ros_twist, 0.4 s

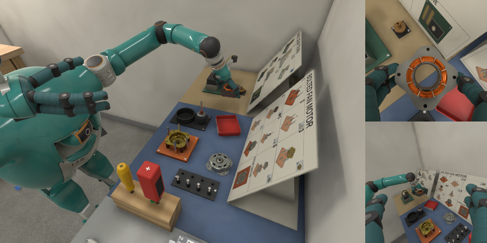R 386 -54 1213, 53 84 -9, 83 -53 -16, 126, tips 0 -75 146, 12 74 147, -12 74 147. L 573 460 919, 30 36 -89, 76 -65 0, 89, tips 0 55 146, 12 -52 147, -12 -52 147. Base. Camera 697 -286 1387, -33 68 -66, 92 39 -6

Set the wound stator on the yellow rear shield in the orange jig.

right_twist: {linear: {x: 0.000, y: 0.000, z: 0.000}, angular: {x: 0.00, y: 0.00, z: 0.00}}
right_gripper: {position: 0.126}
right_thumb: {thumb_x: 0.000, thumb_y: 0.000, thumb_z: 0.000}
right_index: {index_x: 0.000, index_y: 0.000, index_z: 0.000}
right_middle: {middle_x: 0.000, middle_y: 0.000, middle_z: 0.000}
left_twist: {linear: {x: -0.073, y: -0.160, z: 0.097}, angular: {x: 0.00, y: 0.00, z: -0.06}}
left_gripper: {position: 0.075}
left_thumb: {thumb_x: 0.000, thumb_y: 0.000, thumb_z: 0.000}
left_index: {index_x: 0.000, index_y: 0.000, index_z: 0.000}
left_middle: {middle_x: 0.000, middle_y: 0.000, middle_z: 0.000}
cmd_vel: {linear: {x: 0.000, y: 0.000}, angular: {z: 0.000}}
